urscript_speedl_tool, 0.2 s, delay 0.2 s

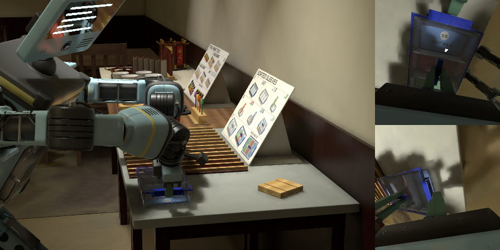R -53 573 1512, -6 91 42, 14 42 -90, 0. L -74 563 1638, -1 100 0, -99 -1 -17, 13. Base. Camera 625, 0 25 97, 100 0 0

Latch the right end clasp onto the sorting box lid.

speedl(in_tool([0.000, 0.000, 0.000, 0.00, 0.00, 0.00]), a=5) # right
rq_move(247) # right
speedl(in_tool([0.000, 0.000, 0.000, 0.00, 0.00, 0.00]), a=5) # left
rq_move(194) # left
set_base([0.000, 0.000, 0.00])
